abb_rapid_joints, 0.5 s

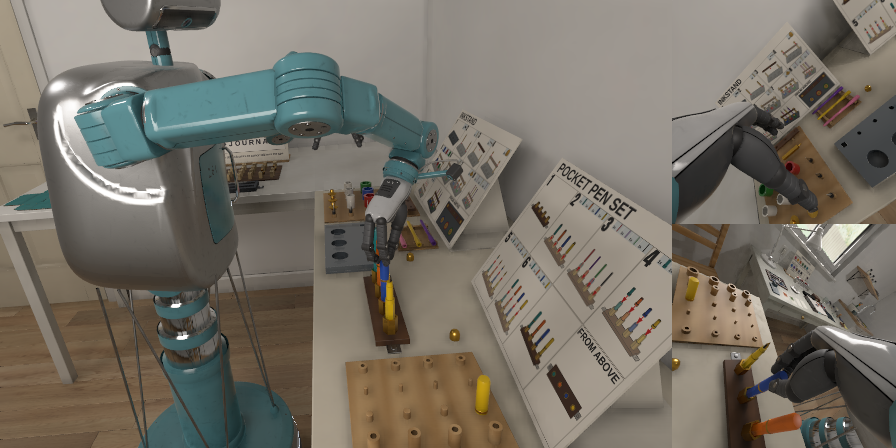R joints 108 18 -122 76 -69 107 5, 473 -223 124, -6 -6 -100, -69 -72 8, 8, tips 15 35 124, 24 56 125, 6 60 125. L joints 50 48 -23 143 52 -114 56, 409 238 225, 0 0 -100, -100 0 0, 96, tips 15 12 123, 21 -106 124, 4 -106 125. Torso joints 289. Base. Camera 388 -909 492, 0 92 -40, 100 -3 -7
T_ROB_R: MoveAbsJ [108.3,17.6,-121.8,75.6,-68.7,107.1,4.7], vmax, fine, tool0;
T_ROB_R: g_MoveTo 8.4;
T_ROB_R: Set_thumb [15.3,34.7,124.3];
T_ROB_R: Set_index [24.5,56.4,125.5];
T_ROB_R: Set_middle [6.4,59.7,124.8];
T_ROB_L: MoveAbsJ [50.4,47.9,-23.5,143.4,51.6,-114.3,55.9], vmax, fine, tool0;
T_ROB_L: g_MoveTo 96.0;
T_ROB_L: Set_thumb [15.2,12.0,123.1];
T_ROB_L: Set_index [21.2,-105.7,124.2];
T_ROB_L: Set_middle [4.1,-106.2,125.3];
Set_torso [289.3];
Set_base [0.0,0.0,0.0];

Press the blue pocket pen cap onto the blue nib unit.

T_ROB_R: MoveAbsJ [109.3,18.0,-121.5,76.1,-68.3,107.9,4.7], vmax, fine, tool0;
T_ROB_R: g_MoveTo 21.7;
T_ROB_R: Set_thumb [15.2,27.2,123.7];
T_ROB_R: Set_index [24.6,65.9,124.7];
T_ROB_R: Set_middle [6.4,67.7,125.0];
T_ROB_L: MoveAbsJ [50.4,47.9,-23.4,143.5,51.7,-114.3,55.9], vmax, fine, tool0;
Set_base [0.0,-0.1,0.0];
